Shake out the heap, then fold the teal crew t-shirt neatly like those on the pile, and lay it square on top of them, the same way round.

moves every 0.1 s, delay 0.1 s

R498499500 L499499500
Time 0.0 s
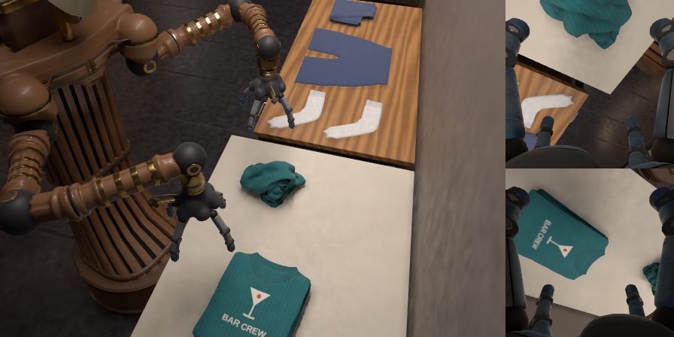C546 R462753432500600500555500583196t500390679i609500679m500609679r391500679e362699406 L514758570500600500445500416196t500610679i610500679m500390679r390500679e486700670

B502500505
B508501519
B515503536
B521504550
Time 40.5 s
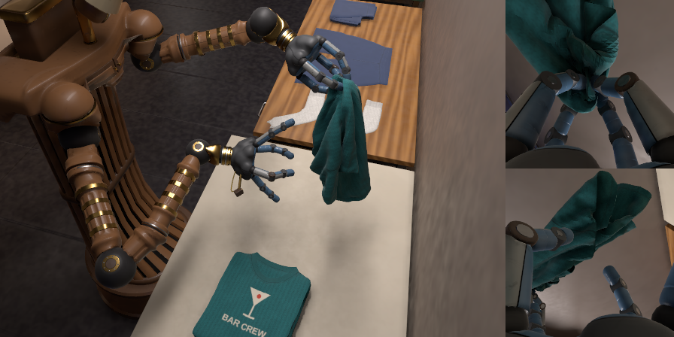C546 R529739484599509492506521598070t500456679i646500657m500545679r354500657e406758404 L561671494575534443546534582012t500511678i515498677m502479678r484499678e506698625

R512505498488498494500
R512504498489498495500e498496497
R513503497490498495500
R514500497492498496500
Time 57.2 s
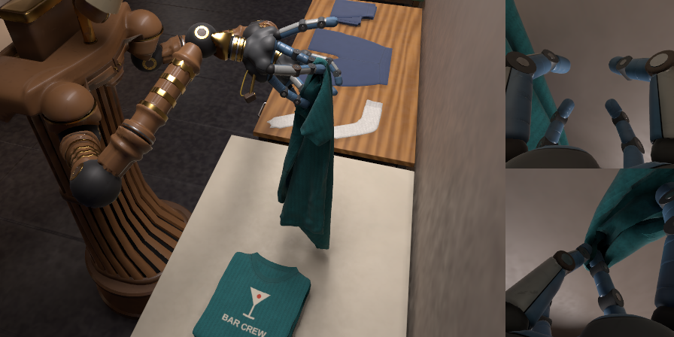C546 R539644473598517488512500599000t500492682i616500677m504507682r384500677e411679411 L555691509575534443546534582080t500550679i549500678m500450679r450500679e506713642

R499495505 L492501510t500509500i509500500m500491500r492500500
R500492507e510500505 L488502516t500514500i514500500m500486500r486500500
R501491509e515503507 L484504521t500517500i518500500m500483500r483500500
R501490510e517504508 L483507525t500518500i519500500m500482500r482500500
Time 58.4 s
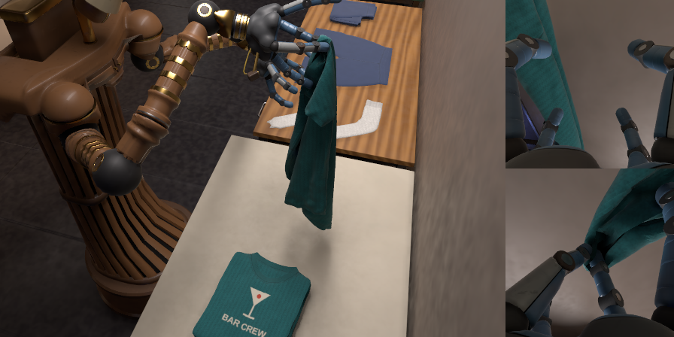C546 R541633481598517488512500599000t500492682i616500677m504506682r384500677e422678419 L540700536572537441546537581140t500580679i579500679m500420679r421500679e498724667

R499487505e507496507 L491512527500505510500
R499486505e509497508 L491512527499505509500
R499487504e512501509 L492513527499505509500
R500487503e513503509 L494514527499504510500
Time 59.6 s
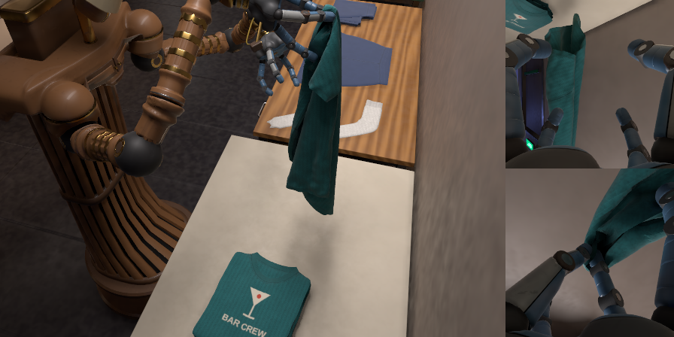C546 R543617486598517488512500599000t500492682i616500677m504506682r384500677e433674429 L532720570540556428542558569140t500580679i579500679m500420679r420500679e476749693

hold
R497499498
hold
hold
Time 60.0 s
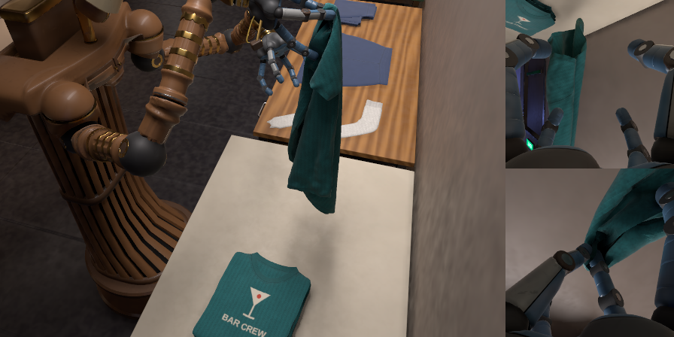C546 R543616486598517488512500599000t500492682i616500677m504506682r384500677e434675430 L532721571539557428542559569140t500580679i579500679m500420679r420500679e476750694

L498499500
R497499498 L498499499
hold
R497499497
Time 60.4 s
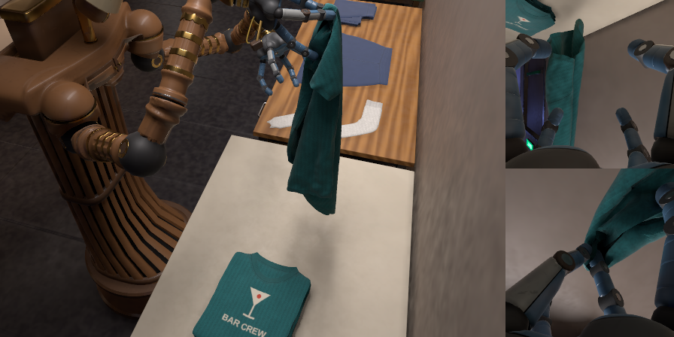C546 R543616486598517488512500599000t500492682i616500677m504506682r384500677e434675430 L532721571539557428542559569140t500580679i579500679m500420679r420500679e476750694

hold
hold
hold
hold
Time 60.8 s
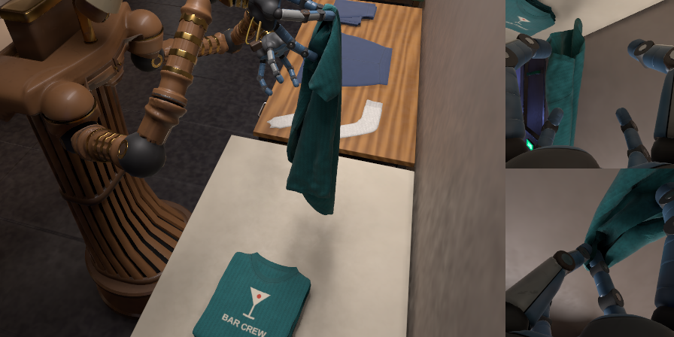C546 R543616485598517488512500599000t500492682i616500677m504506682r384500677e434675429 L532721571539557428542559569140t500580679i579500679m500420679r420500679e476750693

hold
hold
hold
L498499499
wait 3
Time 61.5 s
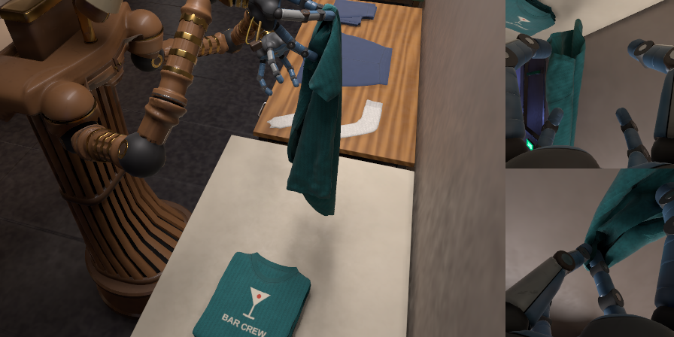C546 R543616485598517488512500599000t500492682i616500677m504506682r384500677e434675430 L532721571539557428542559569140t500580679i579500679m500420679r420500679e476750693

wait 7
Li501500500r499500500
Lt500505501i509500501m500495501r490500500
Lt500514502i529500498m500486502r471500498
Lt500520502i544500492m500476501r453500490
Lt500523499i553500481m500476499r450500484
Lt500514499i535500485m500483498r463500483
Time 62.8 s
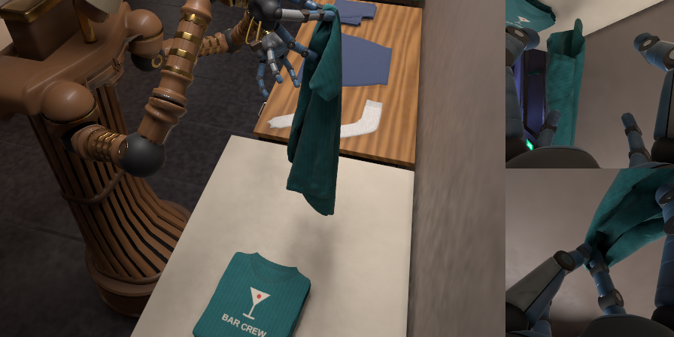C546 R543616485598517488512500599000t500492682i616500677m504506682r384500677e434675430 L532721571539557428542559569167t500593681i605500678m500407681r394500678e476750693

Lt500510498i520500488r481500488
Lt500506499i509500493r491500492
Lt500502499i507500495
L498499498t500494500m500503500
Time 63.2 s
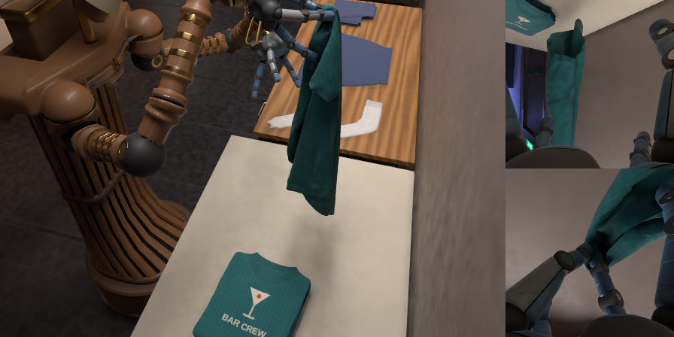C546 R543616485598517488512500599000t500492682i616500677m504506682r384500677e434675430 L532721571539557428542559569196t500610679i641500661m500391679r359500662e476750693

L496498494500500498500t500487500m500508500
L492497489501499496500t500488500m500512500
L488496481501498493500t500491500m500511500e507491495
R497499499 L484494474502498491500t500494500m500511500
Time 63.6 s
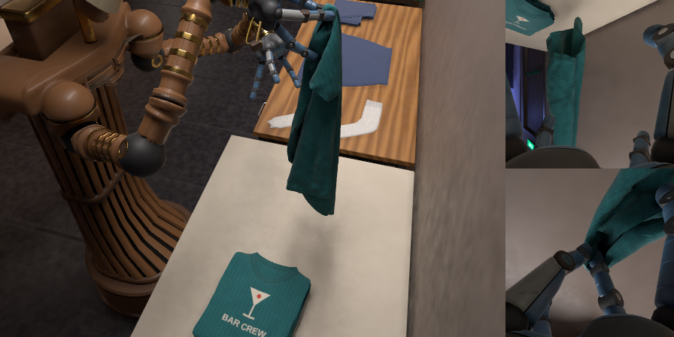C546 R543616485598517488512500599000t500492682i616500677m504506682r384500677e434675430 L531721569541556428543557570182t500599679i645500658m500398679r359500662e477750693

L482494471502497489500t500495500m500511500
L482493469502497488500t500495500m500511500
L482493467502497488500t500494500m500511500
L483493466502497488500t500493500m500511500
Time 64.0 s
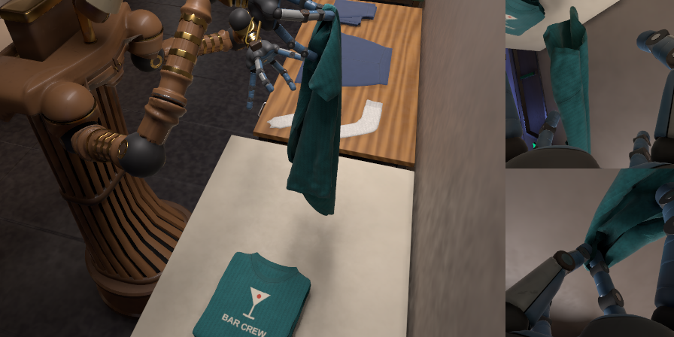C546 R542616485598517488512500599000t500492682i616500677m504506682r384500677e434675430 L525718557552551432549548573161t500592679i645500659m500412679r359500662e483743688

L484493467502498489500t500492500m500511500e521479475
L484493467502498489500t500492500m500511500
L485493467502497488500t500492500m500511500
L486493466502497488500t500492500m500512500
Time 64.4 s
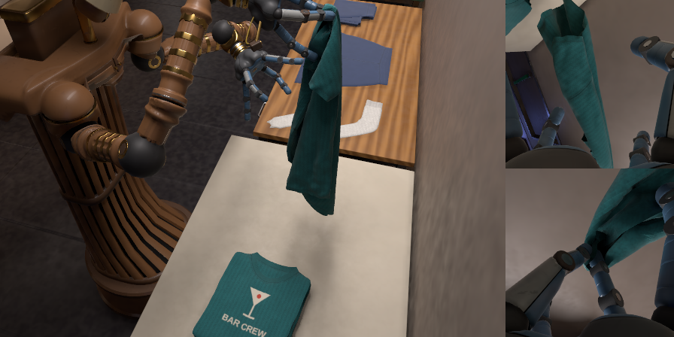C546 R543616485598517488512500599000t500492682i616500677m504506682r384500677e434675429 L519715542563543436553536577139t500583679i645500659m500425679r359500662e492733677

L488493465503496489500t500492500m500512500
L488493466504496489500t500492500m500512500
L488492466504496489500t500492500m500510500e517470453
L489492466504496489500t500489500m500506500e513468451
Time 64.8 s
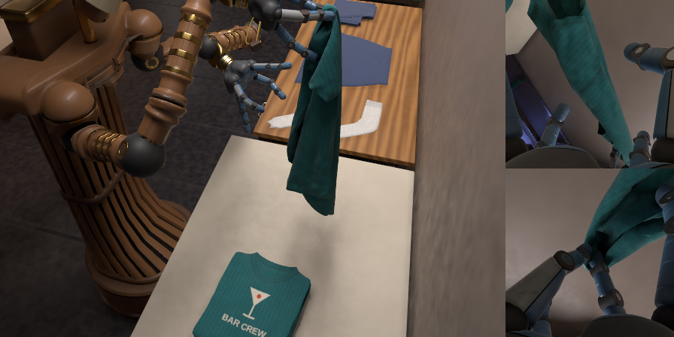C546 R543616485598517488512500599000t500492682i616500677m504506682r384500677e434675429 L514712527574534441554523581115t500573679i645500659m500438679r359500662e502721657

L490492466504496489500t500488500m500504500e510470451
L490492466504496490500t500488500e507472450
L491493468504496490500t500497499m500507498r495500496
L493493472503496491500t500492498i498500502m500515496r498500498
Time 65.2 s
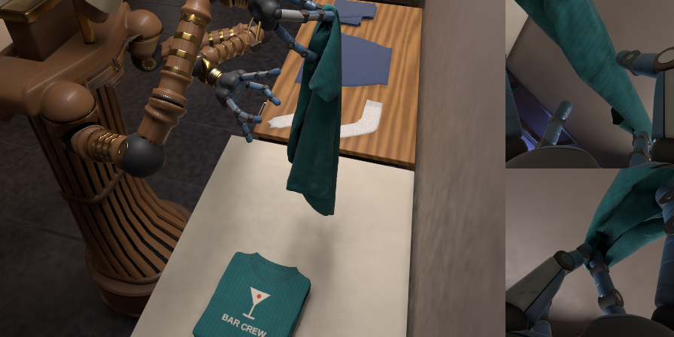C546 R542616485598517488512500599000t500492682i616500677m504506682r384500677e434675430 L510708511582524448552509585095t500559679i645500659m500445679r359500662e507707635

L495495479502498493500t500497499i501500499m500502499r495500495
L496496487502499496500t500497500m500495501r495500496
L498497495501499498500r497500497
Li502500498r495500496
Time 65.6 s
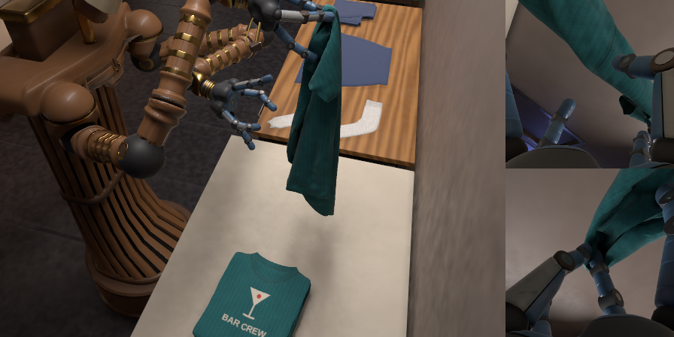C546 R542616484598517488512500599000t500492682i616500677m504506682r384500677e434675430 L509706501586517452548500587084t500554678i644500659m500451678r359500662e507700620

hold
hold
Li503500497
hold
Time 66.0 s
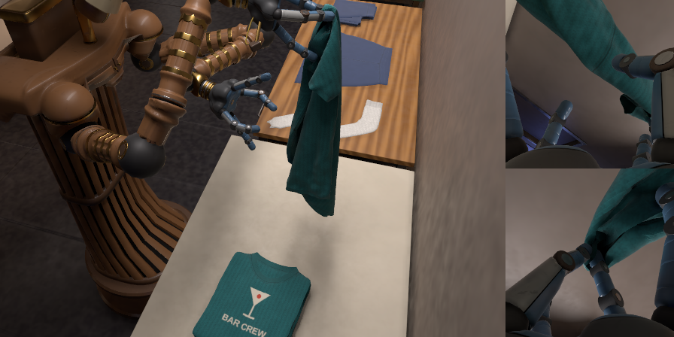C546 R542616485598517488512500599000t500492682i616500677m504506682r384500677e434675430 L509706501586517453548500588090t500555678i644500660m500446679r354500658e507700619

hold
L499500502
hold
hold
L499499501
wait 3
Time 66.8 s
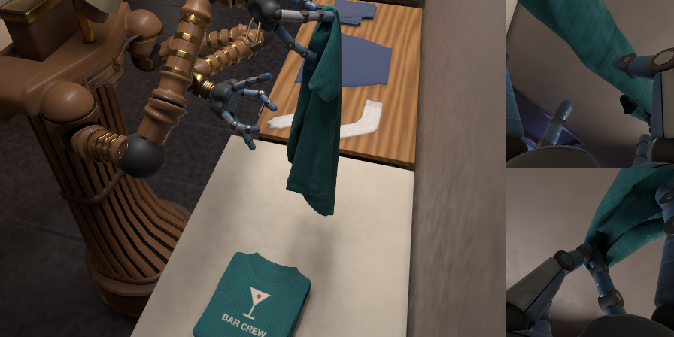C546 R542616485598517488512500599000t500492682i616500677m504506682r384500677e434675429 L509706501586517453548500588090t500555678i644500660m500446679r354500658e507700619

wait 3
L499498498500498500500t500496500i502500498m500504500
L499498494500495500500t500490500m500510500
L500497489500492499500t500489500m500511500
L501496486500489499500t500498500m500504500
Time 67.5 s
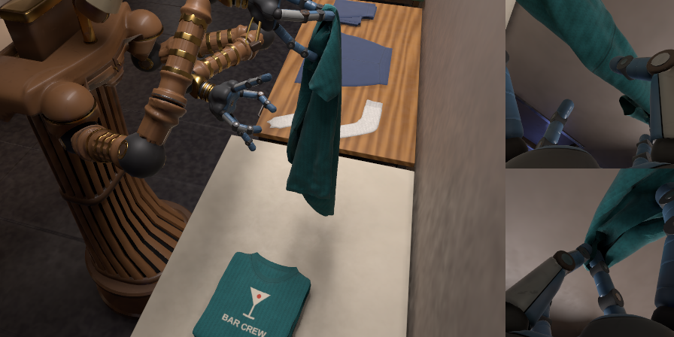C546 R542616485598517488512500599000t500492682i616500677m504506682r384500677e434675430 L509706499589517457544500590078t500548678i643500661m500451679r354500658e507699615

L502495485500487499500t500490497i501500499m500516495r504500503e493490458
L503496485500486499500t500498500i504500497m500503500r500500499e489481460
L504497487500486499500t500492498i502500498m500511497r502500502e482462466
L505497490499486499500t500503502i504500496m500496503r497500498e475449472
